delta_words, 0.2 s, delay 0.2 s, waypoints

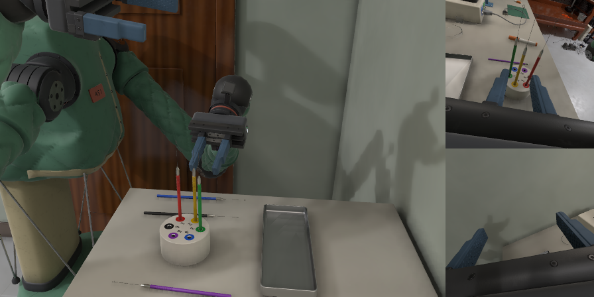R -90 72 555, 97 15 -21, -23 16 -96, 110. L -33 355 675, -26 38 -89, -96 0 28, 34. Camera 493, 0 43 90, 100 0 0

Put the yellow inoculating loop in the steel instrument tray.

R right 0 tipaway 0 L left 2 down 2 near 6 close 15
